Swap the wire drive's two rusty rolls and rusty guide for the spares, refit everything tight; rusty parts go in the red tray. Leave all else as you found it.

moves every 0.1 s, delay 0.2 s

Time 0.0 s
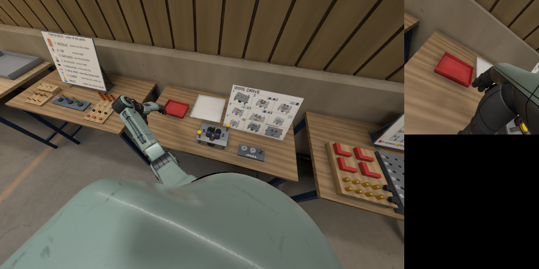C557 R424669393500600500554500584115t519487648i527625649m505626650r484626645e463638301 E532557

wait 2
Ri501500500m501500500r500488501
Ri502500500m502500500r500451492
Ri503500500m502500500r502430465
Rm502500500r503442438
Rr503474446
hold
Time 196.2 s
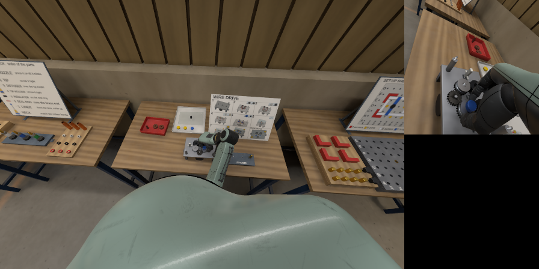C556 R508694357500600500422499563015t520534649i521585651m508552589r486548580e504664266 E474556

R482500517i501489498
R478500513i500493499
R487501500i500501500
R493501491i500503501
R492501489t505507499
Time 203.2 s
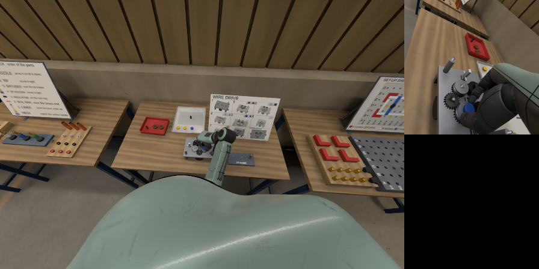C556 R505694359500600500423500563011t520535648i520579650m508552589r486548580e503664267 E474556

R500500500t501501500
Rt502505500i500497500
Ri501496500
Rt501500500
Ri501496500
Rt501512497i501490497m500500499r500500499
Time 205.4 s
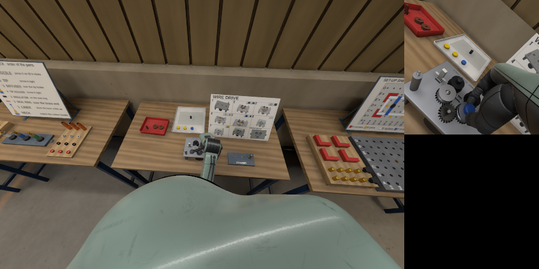C556 R505694359499600500493500600005t512539647i523573649m508554576r486551568e496666250 E474556

R503499500
R501500500500500500500
Rt519541481
hold
hold
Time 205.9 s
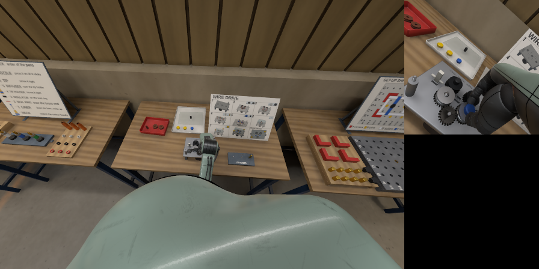C556 R504695359499600501498499600005t512539648i522572649m508554576r486552568e496666248 E474556

hold
R503499500499501500500t510522493i503481493
R504499500499502499500t499500500i500499500
R504499500500503499500t499499500i499500500
R503499499i499500500
R502499499499502500500t500500499i500500499
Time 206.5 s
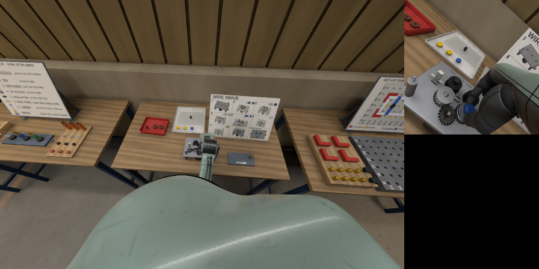C556 R505694359500600501500499600008t514537648i523574650m508554576r486552568e496666249 E474556

Ri500500499
Rt500495499i499503499m500500501r500500501
Rt502495501i498506500m500499506r500498505
Rt504496501i498507500m500500507r500497508
Rt504499501i499503501m500500507r500497508
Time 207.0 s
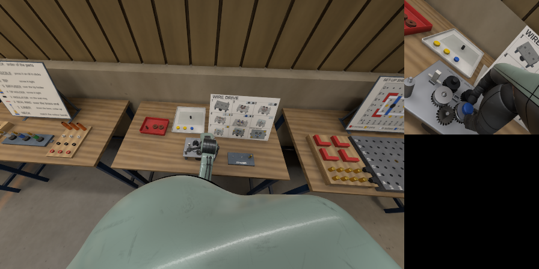C556 R505694359500600500502500600013t514534647i522578649m508554577r486552568e496666249 E474556

R499498500t503500500m499501505r500499506
R500492500t502501500r500500504
R499484502m500500503
R496477510i500498500
R491475521500499500500m500500502
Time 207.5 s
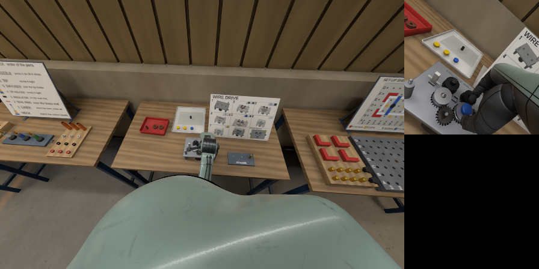C556 R505690359500600500502500600017t519532648i520582650m508553586r486548579e496666250 E474556

R485484535m500500502
R481495545500499500500
R479502550500498500500m500499502
R479507550500498500500
R479511548
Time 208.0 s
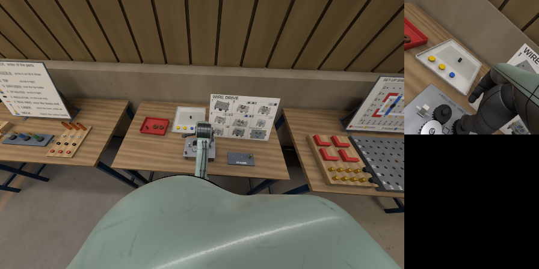C556 R498684376500600500501500600015t519532648i520581650m508553589r486549579e497664266 E474556

R480514547501498500500
R480518546
R481522545502499501500
R483527541502498501500
R486531534
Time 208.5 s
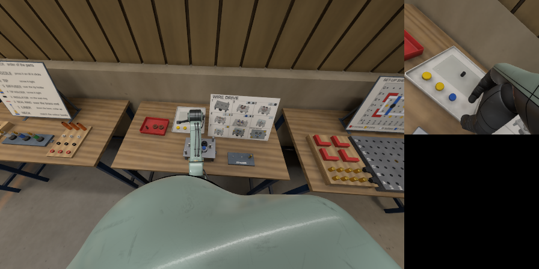C556 R487691403500600499497501600015t519532648i520581650m508552590r486549579e495657288 E474556

R491528522501499500500
R495522510
R499513502
hold
R501501499
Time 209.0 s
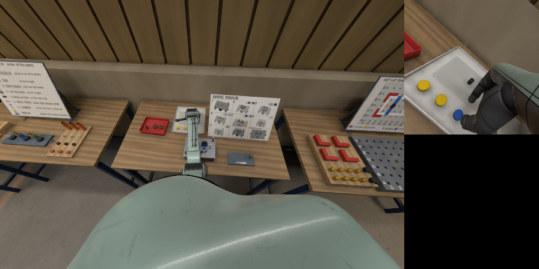C556 R481705416500600499495501600015t519532648i520581650m508552590r486549579e493651300 E474556

hold
hold
hold
R500508500
R500515500
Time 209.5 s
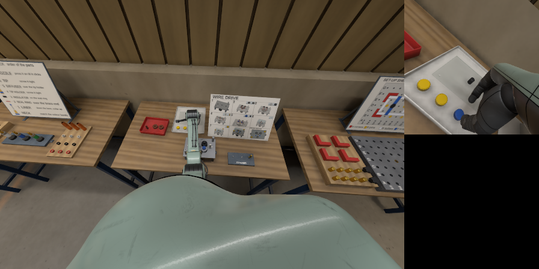C556 R482705416500600500495500600015t519532648i520581650m508552590r486549579e493651300 E474556

R500519499
R500520499501500500500
R501518499
R500513500
R500506500
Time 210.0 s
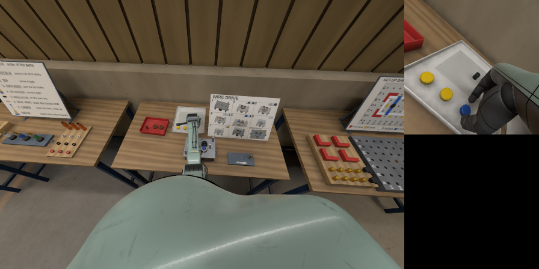C556 R482715415500600500495500600015t519532648i520581650m508552590r486549579e493651300 E474556

hold
hold
R500500500t500501500i500497500
Rt500504500i500494500
Ri500494500
Rt500504500i501494500
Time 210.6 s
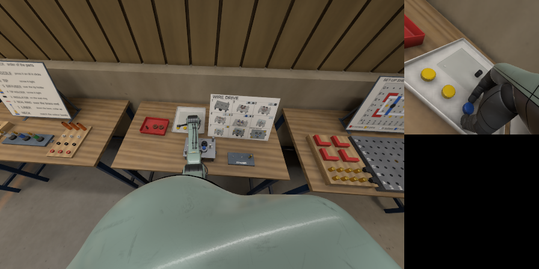C556 R482717416500600500495500600014t519533648i520579650m508552590r486549579e493651300 E474556

Rt500499500i500498499
Rt501504499i501493498m500500499
Rt501510497i501489496m500499496r500500497
Rt501515496i502487496
Rt501514496m500500496r500500496
